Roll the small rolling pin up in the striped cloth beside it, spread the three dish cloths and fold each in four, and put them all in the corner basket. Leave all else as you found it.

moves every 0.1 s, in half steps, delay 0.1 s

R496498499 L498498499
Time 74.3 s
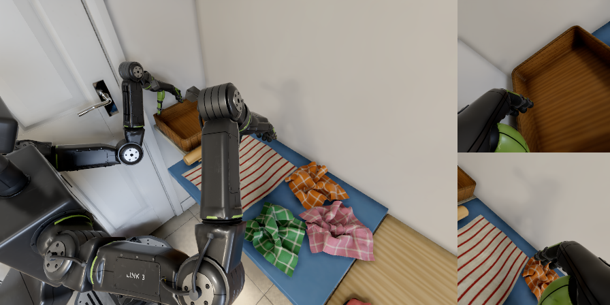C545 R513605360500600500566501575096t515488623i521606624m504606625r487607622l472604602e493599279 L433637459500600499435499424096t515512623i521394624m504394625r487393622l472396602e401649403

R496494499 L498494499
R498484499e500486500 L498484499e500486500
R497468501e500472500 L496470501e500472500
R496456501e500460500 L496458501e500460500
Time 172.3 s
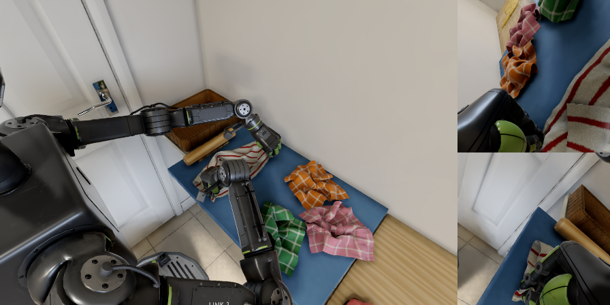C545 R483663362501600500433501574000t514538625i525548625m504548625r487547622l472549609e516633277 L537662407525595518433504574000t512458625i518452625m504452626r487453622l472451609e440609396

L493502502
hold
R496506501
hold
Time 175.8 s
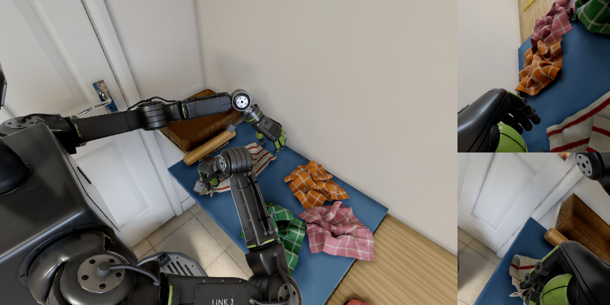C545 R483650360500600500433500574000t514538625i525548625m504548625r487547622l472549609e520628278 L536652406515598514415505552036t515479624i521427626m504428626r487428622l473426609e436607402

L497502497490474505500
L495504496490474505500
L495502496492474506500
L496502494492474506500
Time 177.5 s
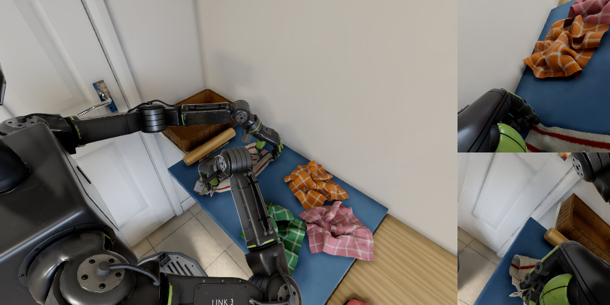C545 R483650360500600500433500574000t514538625i525548625m504548625r487547622l472549609e520628278 L535660404500600500400500504037t515480624i521428626m504428626r487428622l473425610e435610401

L498514499
L498510499
L496508499
Lt500499500
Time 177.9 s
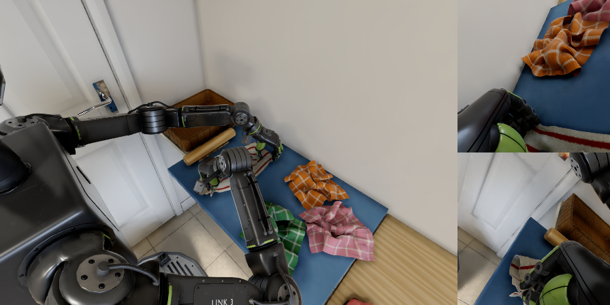C545 R483650360500600500433500574000t514538625i525548625m504548625r487547622l472549609e520628278 L535662404501600500400501504036t515480624i521429626m504429625r487428622l473425610e435611401

Lm500498500
Li501498499
Lt501495501i501505500m500504501r500506500l500504500
Li500504500
Lm500504500r500506500
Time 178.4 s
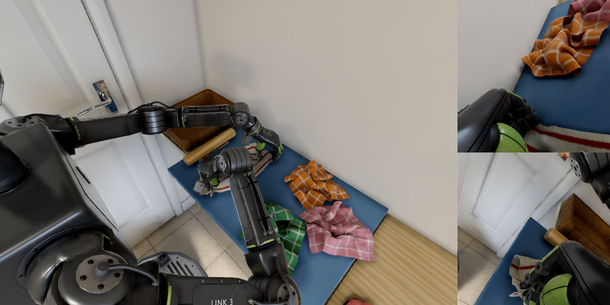C545 R483650360500600500433500574000t514538625i525548625m504548625r487547622l472549609e520628278 L535662404501600500400501504031t515478625i521432625m504431625r487432622l473428610e435610401

Lt500493500i500505500m500505500r500506500l500504500
Lt500492499i500505500m500505500r500506500l500505500
Li500505500m500505500r500506500
Lt501493499i500505500m500505500r500506500l500505500
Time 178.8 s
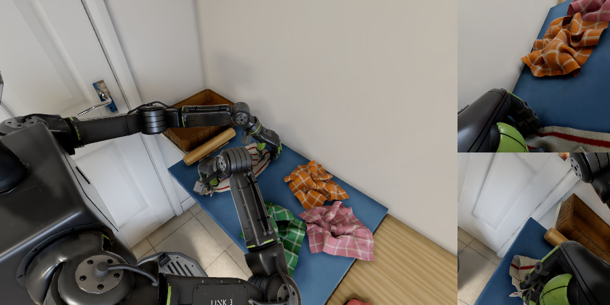C545 R483650360500600500433500574000t514538625i525548625m504548625r487547622l472549609e520628278 L535662404500600500400500504020t514472625i521437625m504437625r487439622l473433610e436610400

Lt501495500i500505500m500505500r500506500l500505500
Li500505500m500505500r501506500l500506500
L493508502t500496500i500505500m500505500r501506500l500506500
Lt500495500i500505500m500505500r500506500l500506500
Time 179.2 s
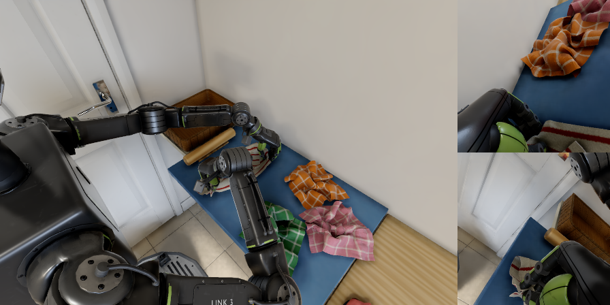C545 R483650360500600500433500574000t514538625i525548625m504548625r487547622l472549609e520628278 L535662404501600500400501504010t515468625i521443625m504443625r488446622l473439610e435610400

Lt500495500i500505500m500505500r500506499l500506500
Lt500494500i500505500m500505500r500505499l500506500
Lt500493499i500505499m500505500l500506500
Lt500493499i500506499m500505500l500506499
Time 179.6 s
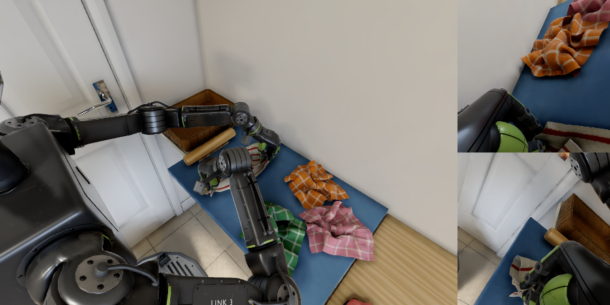C545 R483650360500600500433500574000t514538625i525548625m504548625r487547622l472549609e520628278 L535662404500600500400501504001t515464625i521448626m504449625r488452621l473446610e435610401

Lt500492500m500504500
Lt501492498i500503499m500501499
Lt502482494i499508497m501505498l500501500
Lt503474489i498513494m501508496
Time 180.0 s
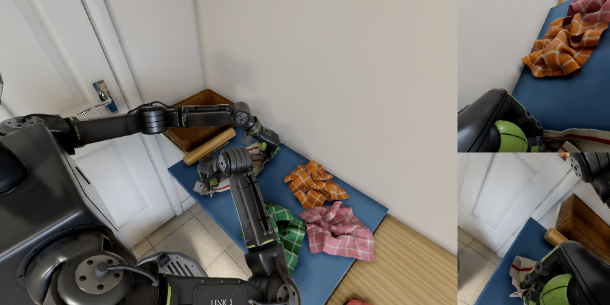C545 R483650360500600500433500574000t514538625i525548625m504548625r487547622l472549609e520628278 L535662404500600500400500504000t515463626i521449626m504451626r488453621l473451609e435610400

Lt503473489i498514494
hold
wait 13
L495500503
L495490503
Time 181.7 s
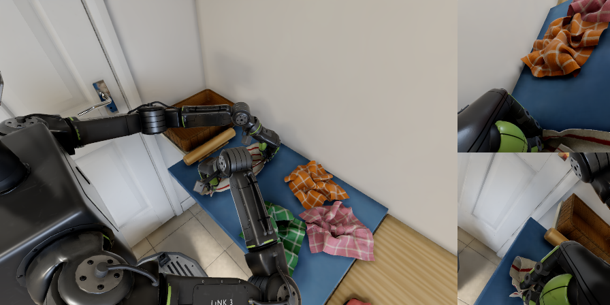C545 R483650360500600500433500574000t514538625i525548625m504548625r487547622l472549609e520628278 L535662403500600500400500504000t514462625i519449626m503451626r488453621l473451609e435610401

L497474503
R496498499 L499460502
L500454500
L500458500
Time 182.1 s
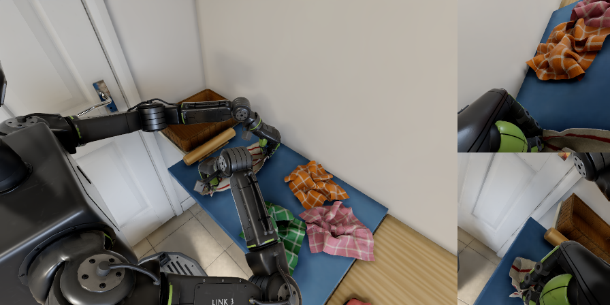C545 R483650360500600500433500574000t514538625i525548625m504548625r487547622l472549609e520628278 L535655404500600500400500504000t514462625i519449626m503451626r488453621l473451609e435608402

L500466500
L500476500
hold
L498494499
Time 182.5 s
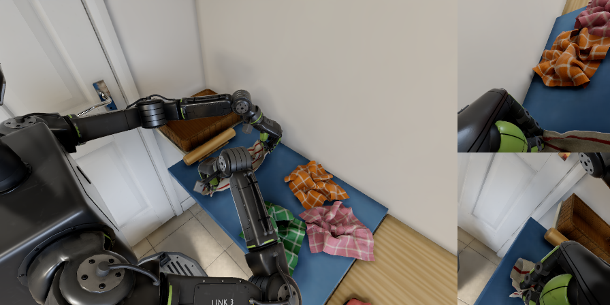C545 R483650360500600500433500574000t514538625i525548625m504548625r487547622l472549609e520628278 L535650404500600500400500504000t514462625i519449626m503451626r488453621l473451609e436605402

hold
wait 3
R499484497502500501500 L498484499501502496500
R502470494503500503500 L498468499502502492500
R502456492506500506500 L499454497504504489500
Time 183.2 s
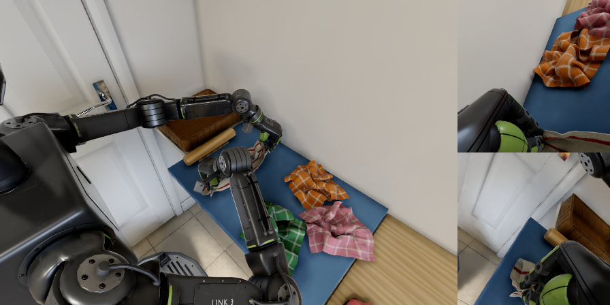C545 R484648360500600501433499574000t514538625i525548625m504548625r487547622l472549609e520627277 L536648404502600500400502505000t514462625i519449626m503451626r488453621l473451609e435605404

R503446490508500507500 L499446497504504487500
R505440491508500507500 L499442496504506487500e486482519
R506442489508500509500 L499440496504506487500
R504444489508500509500 L501442496504506487500
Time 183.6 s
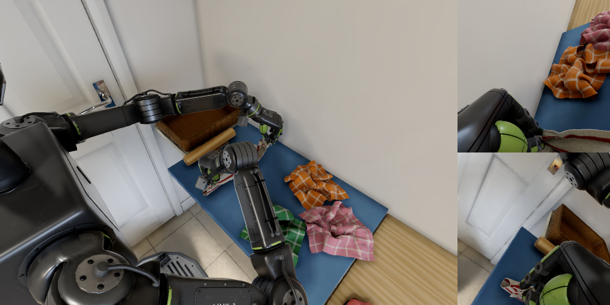C545 R485637358495600506433492574000t514538625i525548625m504548625r487547622l472549609e522624276 L536637404511599503401511509000t514462625i519449626m503451626r488453621l473451609e432602408

R504442489510500507500 L501442498504504487500
R506442489510500507500 L501442496504504487500
R506442489508500509500 L502440492504504487500
R506442487508500509500 L505442491502504486500
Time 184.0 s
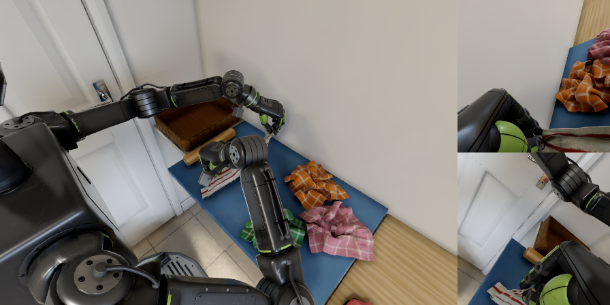C545 R486627357489599513434483573000t514538625i525548625m503548625r487547622l472549609e524622274 L537626403520598506403519512000t514462625i519449626m503451626r488453621l473451609e430599409

R507444485508502507500 L507444490502504486500
R507446483508502507500 L508444488504504489500
R509444484508502507500 L508444488504504489500
R509442484508502507500 L508444488504504489500
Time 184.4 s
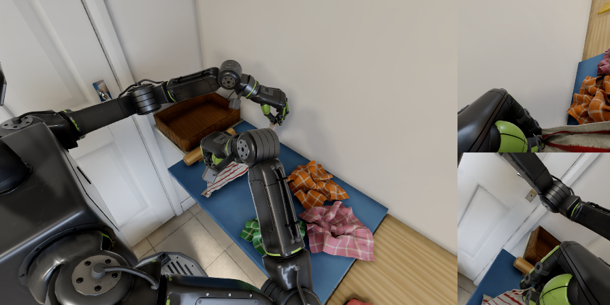C545 R488613354483597520436474572000t514538625i525548625m503548626r487547622l472549609e526618271 L540613401530595508406529516000t514461625i519449626m503451626r488453621l473451609e431595410

R507444483506502508500 L508444488504504487500
R510448482506502508500 L511448487504504489500e508476496
R513454479508504507500 L514454483504502489500
R522468469508504507500 L523466474503500490500
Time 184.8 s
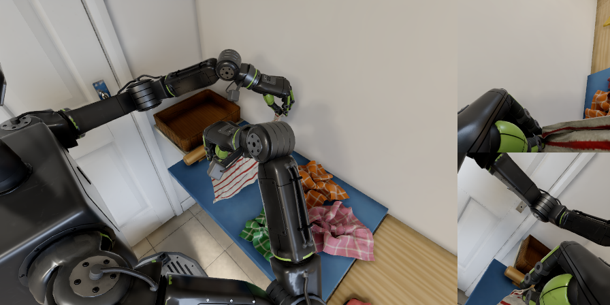C545 R491602351478594525439467572000t514538625i525548625m503548626r487547622l472549609e527614269 L543602398538592509409536520000t514461625i519448626m503451626r488453621l473451609e432591409

R529480461506504506500 L531480464502500492500
R532486460506506506500 L533486462502500494500
R529490463505506504500 L530488465502498494500
R522492471503504503500 L523492474502498494500
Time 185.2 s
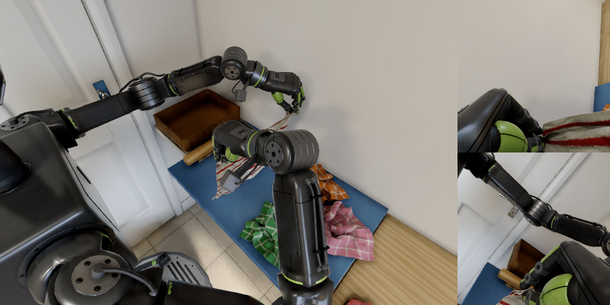C545 R498597343475592532443460572000t514538625i525548625m503548626r487548622l472549609e526615259 L549597390543590510411540520000t515461625i519448626m503452626r488453621l473451609e438589404

R515492480503502503500 L514494481
R506496489 L506496494
hold
hold
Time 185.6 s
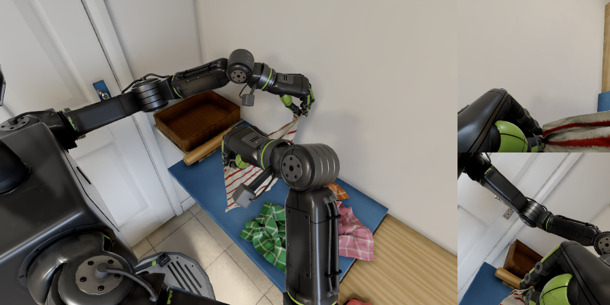C545 R501596340474590534445457572000t514538625i525548625m503548626r487548622l472549609e526615256 L552596387544589511411542520000t514461625i519448626m503452626r488453621l473451609e440588402

hold
hold
hold
hold
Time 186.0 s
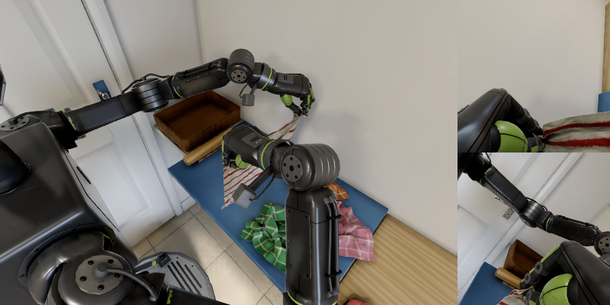C545 R501596340474591534445458572000t514538625i525548625m503548626r487548622l472549609e526615256 L552596387545589511411542520000t515461625i519448626m503452626r488453621l473451609e440588402

hold
hold
hold
hold
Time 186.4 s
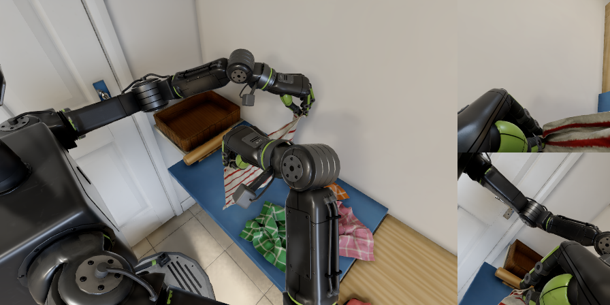C545 R501596340474591534445458572000t514538625i525548625m503548626r487548622l472549609e526615256 L552596387545589511411542520000t515461625i519448626m503452626r488453621l473451609e440588402

hold
hold
hold
hold
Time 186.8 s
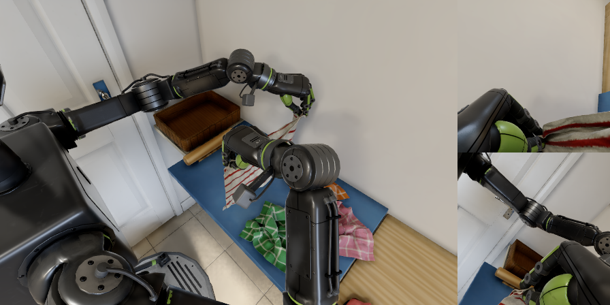C545 R501596340474591534445458572000t514538625i525548625m503548626r487548622l472549609e526615256 L552596387545589511411542520000t515461625i519448626m503452626r488453621l473451609e440588402

hold
hold
hold
hold
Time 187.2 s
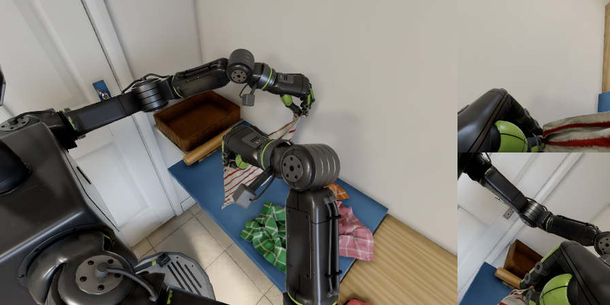C545 R501596340474591534445458572000t514538625i525548625m503548626r487548622l472549609e526615256 L552596387545589511411542520000t515461625i519448626m503452626r488453621l473451609e440588402

hold
hold
hold
hold
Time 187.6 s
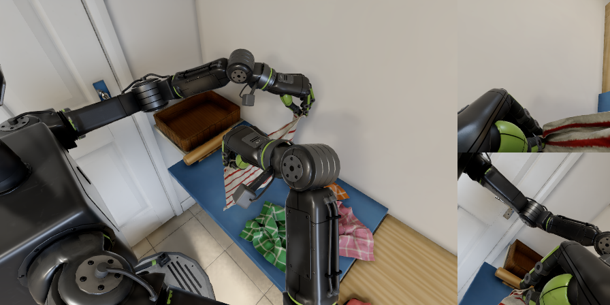C545 R501596340474591534445458572000t514538625i525548625m503548626r487548622l472549609e526615256 L552596387545589511411542520000t515461625i519448626m503452626r488453621l473451609e440588402

hold
hold
hold
hold
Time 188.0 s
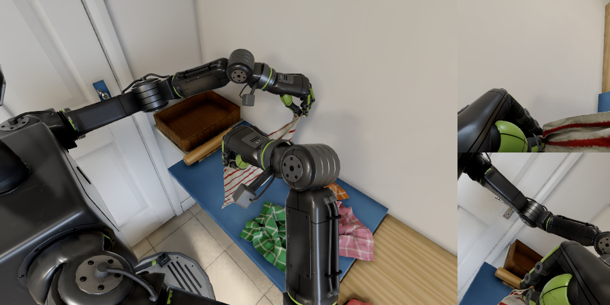C545 R501596340474591534445458572000t514538625i525548625m503548626r487548622l472549609e526615256 L552596387545589511411542520000t515461625i519448626m503452626r488453621l473451609e440588402

hold
hold
hold
hold
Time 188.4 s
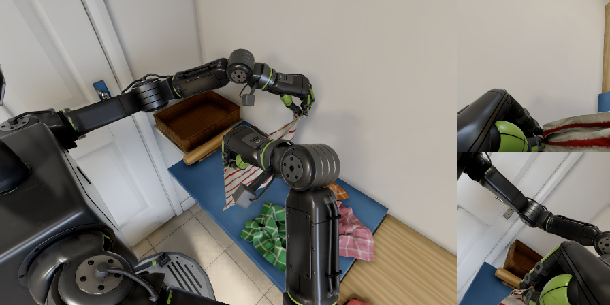C545 R501596340474591534445458572000t514538625i525548625m503548626r487548622l472549609e526615256 L552596387545589511411542520000t515461625i519448626m503452626r488453621l473451609e440588402

hold
hold
hold
hold
